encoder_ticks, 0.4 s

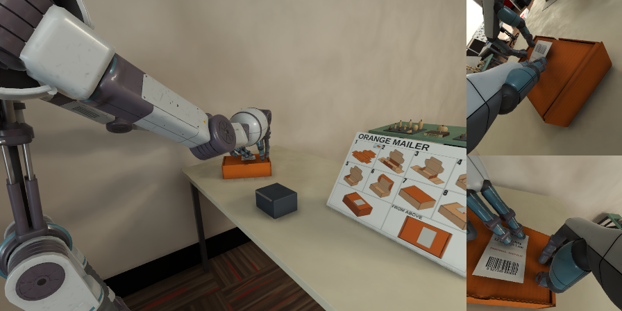R joints 57 -4 -28 44 -155 56 172, 890 69 95, 0 1 -100, 87 48 0, 18, tips 21 38 153, 29 76 154, 6 77 154. L joints 59 34 -57 57 86 -51 -65, 829 274 62, 19 10 -98, -41 91 1, 36, tips 73 -128 92, 37 -178 119, 5 -190 125. Torso joints 571. Base. Camera -40 -718 481, 64 71 -29, 72 -69 -9
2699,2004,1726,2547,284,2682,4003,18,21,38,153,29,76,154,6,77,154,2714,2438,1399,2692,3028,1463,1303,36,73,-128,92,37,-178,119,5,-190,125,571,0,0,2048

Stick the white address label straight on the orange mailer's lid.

2709,2000,1724,2526,281,2672,3998,15,22,43,152,29,76,154,6,77,154,2744,2439,1350,2724,2936,1434,1431,18,73,-127,92,41,-171,126,8,-173,141,568,0,0,2048
